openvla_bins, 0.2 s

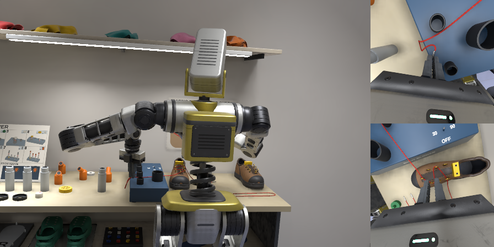R -5 163 1769, -40 90 18, -3 -21 98, 13. L -244 237 1594, -5 96 29, 90 16 -40, 4. Base. Camera 554, 6 -99 -13

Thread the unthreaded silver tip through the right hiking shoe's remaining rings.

131 128 127 132 129 125 29 153 117 144 136 164 131 0 128 128 128
